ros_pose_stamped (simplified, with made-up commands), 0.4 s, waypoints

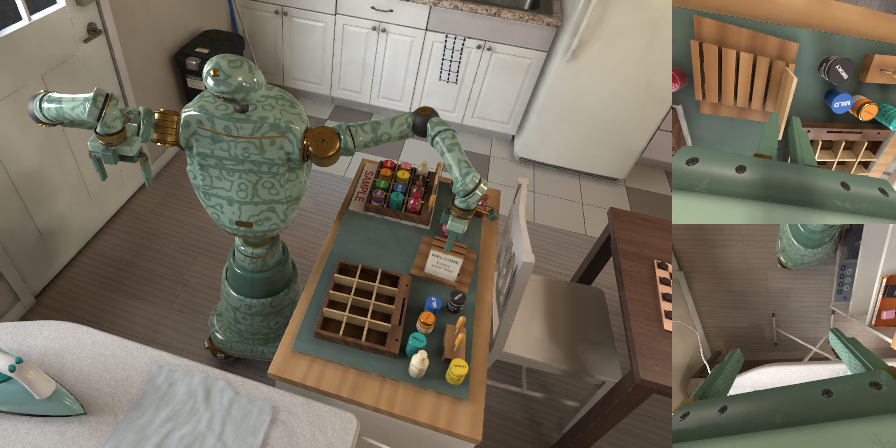R 331 -245 337, 0 0 -100, 0 100 0, 110. L 260 643 164, 10 -4 -99, 96 -26 11, 14. Base. Camera 1227 354 1149, -71 -3 -70, -11 99 6
right_pose: {position: {x: 0.3308, y: -0.2446, z: 0.3370}, orientation: {x: 0.000, y: -1.000, z: 0.000, w: 0.000}}
right_gripper: {position: 0.1100}
left_pose: {position: {x: 0.2602, y: 0.6426, z: 0.1636}, orientation: {x: 0.795, y: 0.605, z: 0.027, w: 0.046}}
left_gripper: {position: 0.0141}
base: {forward: 0.0000, left: 0.0000, turn_left: 0.000}

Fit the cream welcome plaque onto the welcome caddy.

right_pose: {position: {x: 0.3312, y: -0.2449, z: 0.3368}, orientation: {x: 0.000, y: -1.000, z: 0.000, w: 0.000}}
left_pose: {position: {x: 0.2600, y: 0.6438, z: 0.1613}, orientation: {x: 0.794, y: 0.605, z: 0.027, w: 0.044}}
